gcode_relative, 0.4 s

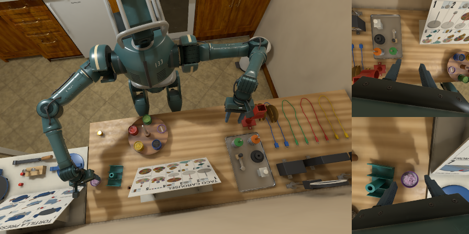R 576 -397 880, 16 4 -99, 26 -97 1, 72. L 406 370 1142, 33 -7 -94, -22 -98 0, 48. Base. Camera 660 87 1920, -36 3 -93, 12 99 -2

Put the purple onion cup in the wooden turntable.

T1 G91 G1 X-2.0 Y3.3 Z-31.1
